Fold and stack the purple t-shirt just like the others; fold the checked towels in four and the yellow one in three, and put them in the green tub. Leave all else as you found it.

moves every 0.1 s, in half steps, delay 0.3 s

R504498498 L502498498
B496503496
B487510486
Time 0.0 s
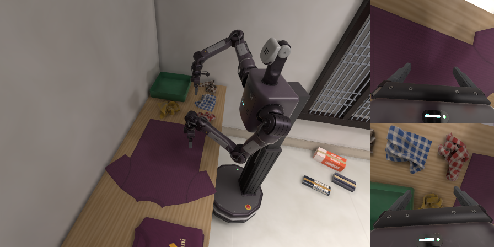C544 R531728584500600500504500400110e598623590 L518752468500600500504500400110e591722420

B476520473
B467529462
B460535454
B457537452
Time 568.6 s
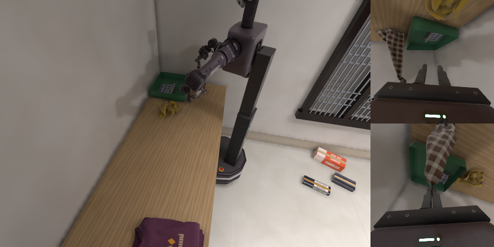C544 R534699655445582517511527405003e636694607 L504714576469544584405480475027e522630465

hold
hold
hold
hold
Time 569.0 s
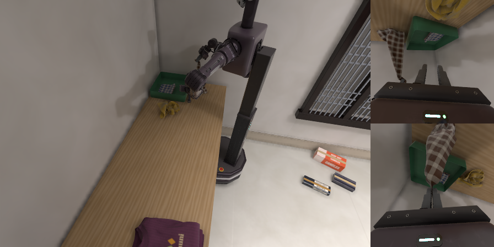C544 R534699655445582517511527405003e636694607 L504714576469544584405480475027e522630465

hold
hold
hold
hold
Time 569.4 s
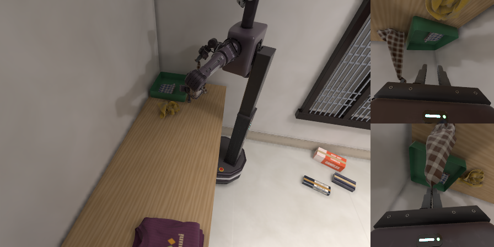C544 R534699655445582517511527405003e636694607 L504714576469544584405480475027e522630465

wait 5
B498502501
B493508506
B486516512
B478524519
B471532524
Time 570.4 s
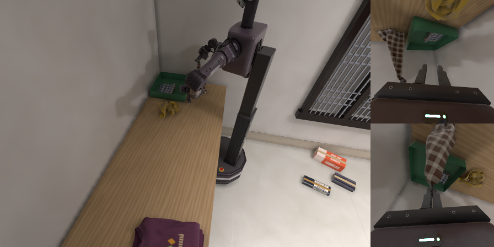C544 R533699653445582516512527404003e636694605 L504714575468544584405480475027e523630463

B466537528
B462541532
B459545535
B457547536
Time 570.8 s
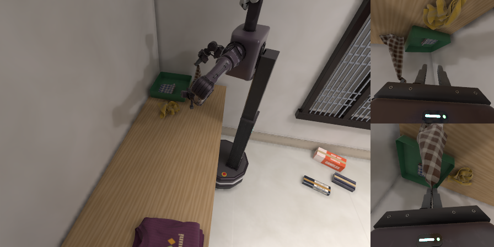C544 R531699629444582513519527406003e637693590 L508714549462544582407480468027e534630439

B456547537
B456547537
B457545536
R504500502 B460542533
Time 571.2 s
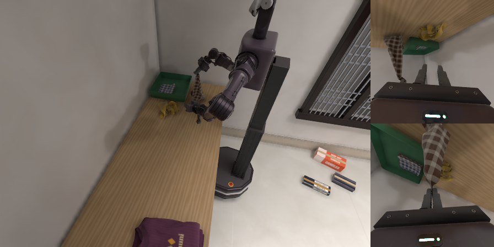C544 R529699592443582506529527408003e639694565 L515714509453544577412480458027e554630404

B465538530
B470533525
L499500507500500500500 B476527521
B483520515
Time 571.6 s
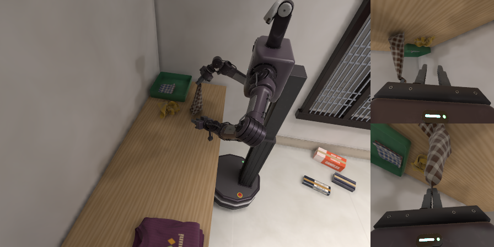C544 R533699557442582501538528412003e644694541 L527714473446543572416480449027e576630373

B490512509
hold
hold
hold
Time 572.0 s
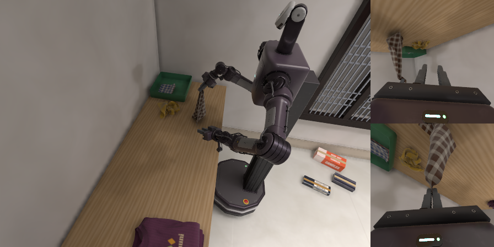C544 R535699541443582498543528414003e647694530 L534714457442543569419480445027e587630359

hold
hold
L506498493
hold
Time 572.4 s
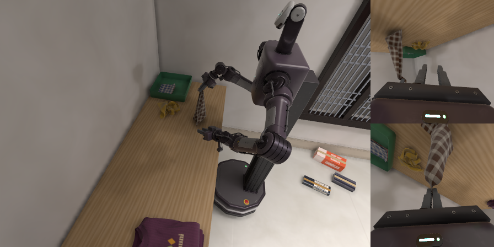C544 R534700542443582497543527414003e647694531 L533714459442544569419480445027e587630359

hold
hold
hold
hold
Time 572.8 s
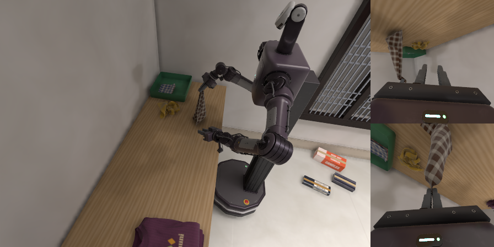C544 R535699541443582498543528414003e647694531 L534714457442543569419480445027e587630359

hold
hold
hold
hold
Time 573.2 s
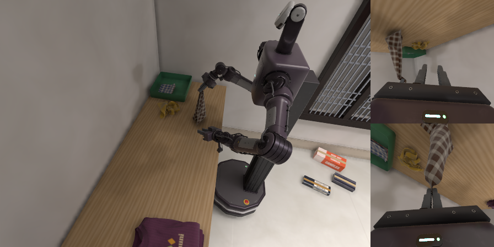C544 R535699541443582498543527414003e647694531 L533714458442543569419480445027e587630359

hold
hold
hold
hold
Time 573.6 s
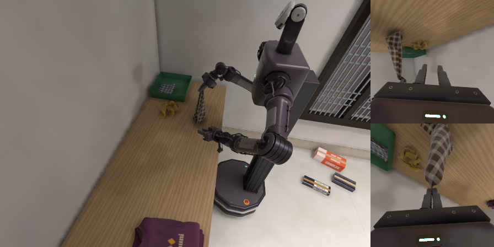C544 R535699541443582498543527414003e647694531 L533714458442544569419480445027e587630359

hold
hold
hold
hold
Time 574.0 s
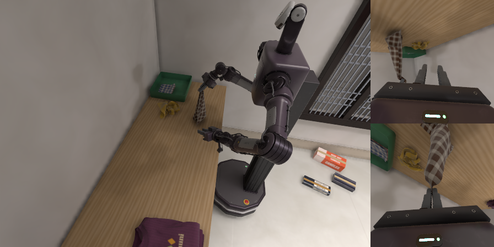C544 R535699541443582498543527414003e647694531 L533714458442543569419480445027e587630359

hold
hold
hold
hold
hold
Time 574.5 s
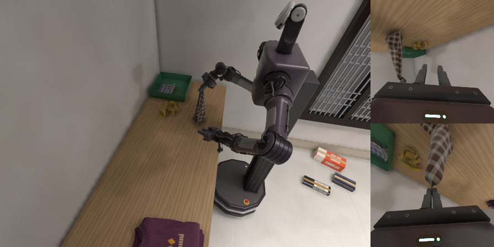C544 R535699541443582498543527414003e647694531 L533714458442543569419480445027e587630359

Re497502512
hold
Re495502522
Re491502528
Re489504525
Re488504523
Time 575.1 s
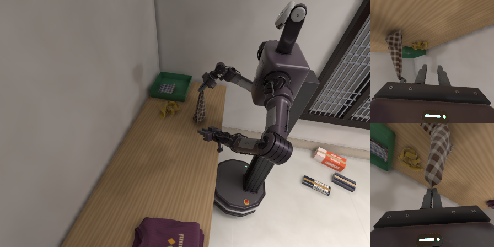C544 R535699541443582498543527414003e647694534 L533714458442543569419480445027e587630359

R502498504e483502516
R493492510500498500500 L501498502
R484488518500496500500 L499500503502502499500
R472480530500492500500 L498500505504506498500
